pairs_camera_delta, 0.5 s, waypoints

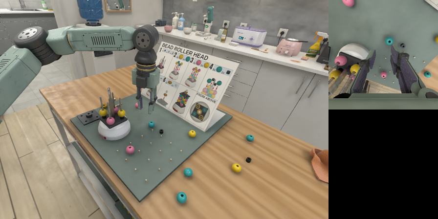R -71 -14 629, -7 82 57, 95 23 -22, 35. Base. Camera 470, 6 -82 -57

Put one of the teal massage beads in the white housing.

position x=+20 y=+32 z=+26 rotation rx=+1.4 ry=-13.6 rz=-9.9
